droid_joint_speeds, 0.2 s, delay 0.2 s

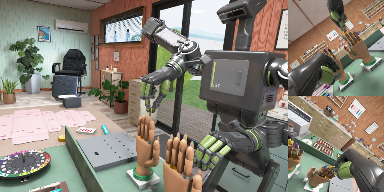R joints 119 9 -112 102 65 -77 108, 520 23 1062, 21 -1 -98, 97 -15 21, 0, tips 16 40 124, 17 53 125, 6 45 66, -10 42 59, -21 41 53. L joints 37 68 -72 135 -29 -49 93, 451 177 940, 63 -19 -75, -72 21 -66, 8, tips 15 -36 124, 21 -58 125, 4 -58 125, -12 -58 122, -28 -60 109. Torso joints 424. Camera 858 461 1218, -57 -80 -21, -82 57 6

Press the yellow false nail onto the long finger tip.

[0.00, 0.01, -0.01, -0.01, 0.00, 0.01, -0.02, 1.00, 0.000, 0.000, 0.000, 0.000, 0.000, 0.000, 0.000, 0.000, 0.000, 0.000, 0.000, 0.000, 0.000, 0.000, 0.000, 0.00, 0.00, 0.00, 0.00, 0.00, 0.00, 0.00, 0.92, 0.000, 0.000, 0.000, 0.000, 0.000, 0.000, 0.000, 0.000, 0.000, 0.000, 0.000, 0.000, 0.000, 0.000, 0.000, 0.000]
